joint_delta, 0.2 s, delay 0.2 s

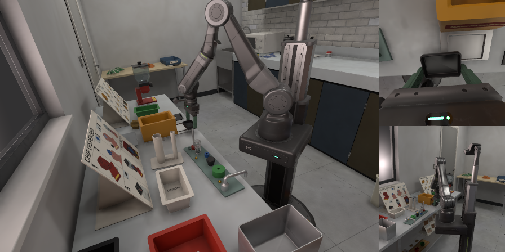R joints 70 42 99 6 36 -49, 163 -434 54, 8 -3 -100, -45 -89 -1, 89. Torso joints 481. Base. Camera 923 271 564, -65 -61 -45, -65 75 -9

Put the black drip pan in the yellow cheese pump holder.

R513557377447592549491 B500500500
